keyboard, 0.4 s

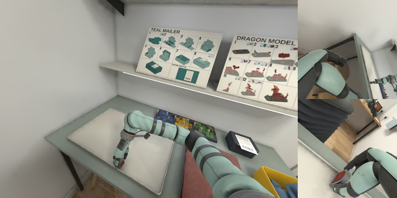R -66 484 254, 0 100 0, -51 0 -86, 20, tips 13 16 105, 13 62 106, 5 36 62. L -277 409 -209, 60 -15 78, 65 -47 -59, 81, tips 13 10 103, 18 -89 104, 3 -90 105. Base. Head -33 18. Camera 524, 6 49 87, 99 -12 0

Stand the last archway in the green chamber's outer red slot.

R> d1 f1 x18 thumb 0 5 -2 index 0 -5 -2
